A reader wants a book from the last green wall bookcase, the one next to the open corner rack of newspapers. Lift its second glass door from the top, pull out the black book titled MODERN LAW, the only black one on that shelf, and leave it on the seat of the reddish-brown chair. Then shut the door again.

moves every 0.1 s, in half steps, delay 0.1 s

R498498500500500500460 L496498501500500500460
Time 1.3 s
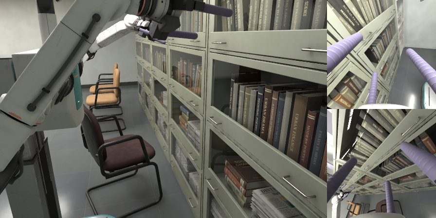C518 R526494398583511554554510416116e413561341 L496504569567523430427507432116e369530641

R500506500498502500460 L496502501502500498460
R502518500496504503460 L498506502506500497460
R508538499491506507460 L499516504511500494461
R518562497483510511465 L499526506519502489500
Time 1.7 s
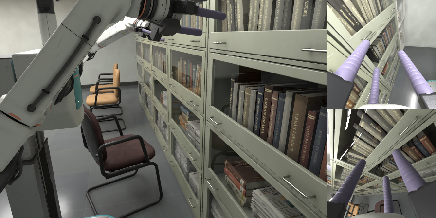C518 R527499398584515552551509414058e412561341 L496506569568525431427512433066e368531641

R528584498478512513500 L503534510524502484500
R536598497474512518500 L506540511528500482500
R542602498473512520500 L509544509530500482500
R544602496471512520500 L513544508532500481500
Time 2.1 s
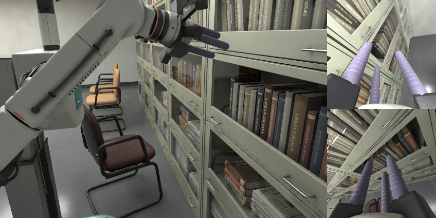C518 R534517397585531541544500410040e411560341 L498513571570529435429532437066e367533641

R548600495469510521500 L517542508532500481500
R550598495471506520500 L519540507532500483500
R552594496471504520500 L523540505532500483500
R556592496470504518500 L527538502532500481500e512496502
